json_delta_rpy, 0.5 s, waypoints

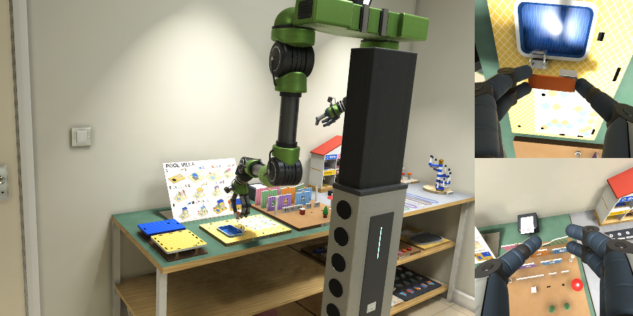R 547 -414 487, 79 -9 -61, -9 -100 2, 29, tips 0 -24 146, 12 22 147, -12 22 147. L 462 136 99, -5 -1 -100, 100 -2 -5, 51, tips 0 34 145, 12 -34 147, -12 -35 147. Base. Camera -955 1120 680, 81 -55 -19, -55 -83 5

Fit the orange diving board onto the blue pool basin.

{"right": {"position": {"x": -0.4, "y": -1.9, "z": -0.4}, "rotation": {"roll": 0.3, "pitch": 0.3, "yaw": 0.3}, "thumb": {"thumb_x": 0.0, "thumb_y": -0.3, "thumb_z": 0.1}, "index": {"index_x": 0.0, "index_y": 0.3, "index_z": 0.1}, "middle": {"middle_x": 0.0, "middle_y": 0.3, "middle_z": 0.1}}, "left": {"position": {"x": -0.2, "y": -1.3, "z": 0.5}, "rotation": {"roll": 0.7, "pitch": 0.7, "yaw": 0.0}, "grip": 0.29, "thumb": {"thumb_x": 0.0, "thumb_y": -8.6, "thumb_z": -1.7}, "index": {"index_x": 0.0, "index_y": 6.7, "index_z": -1.0}, "middle": {"middle_x": 0.0, "middle_y": 7.5, "middle_z": -1.0}}, "base": {"forward": 1.9, "left": 47.2, "turn_left": -0.2}}
